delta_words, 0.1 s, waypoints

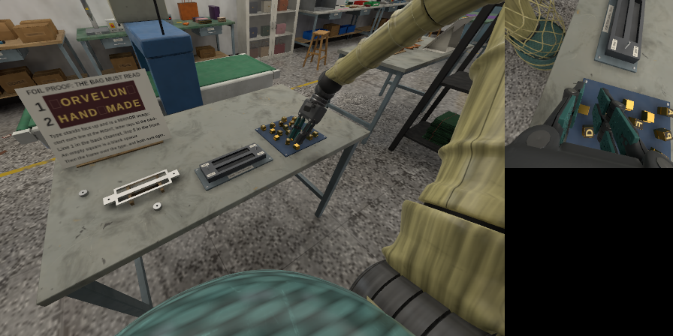R 182 469 635, -43 86 -26, -53 0 85, 25. Base. Camera 542, 0 72 70, 100 0 0

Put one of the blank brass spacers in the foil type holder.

R left 1 down 1 tipaway 0 B500500500
